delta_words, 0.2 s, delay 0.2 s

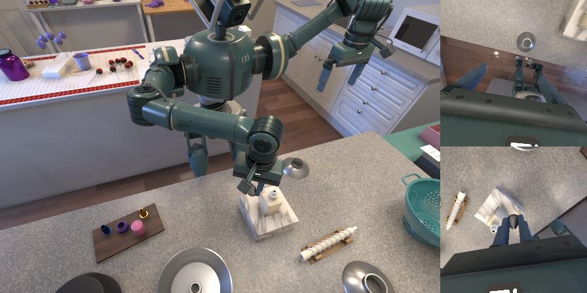R 94 500 308, 0 100 1, -96 -1 27, 19. L 371 350 600, 0 100 0, -94 0 -34, 110. Base. Camera 705, 1 73 68, 100 -1 0

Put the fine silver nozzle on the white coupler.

R right 67 down 9 away 14 tipaway 0 close 19 L right 0 tipaway 0 B500500500
